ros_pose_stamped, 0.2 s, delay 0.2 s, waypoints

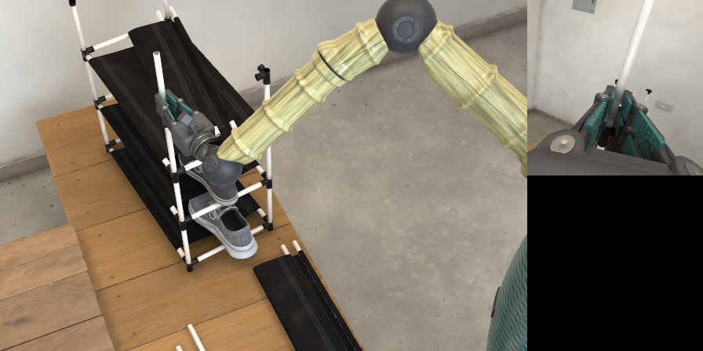R 1004 -182 674, 85 -53 4, -53 -85 0, 13. Camera 288 923 1872, 26 -61 -75, -93 -37 -2
pose: {position: {x: 1.0038, y: -0.1825, z: 0.6744}, orientation: {x: 0.664, y: -0.193, z: 0.694, w: 0.199}}
gripper: {position: 0.0130}

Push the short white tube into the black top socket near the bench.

pose: {position: {x: 1.0039, y: -0.1832, z: 0.6670}, orientation: {x: 0.669, y: -0.177, z: 0.697, w: 0.188}}
gripper: {position: 0.0000}
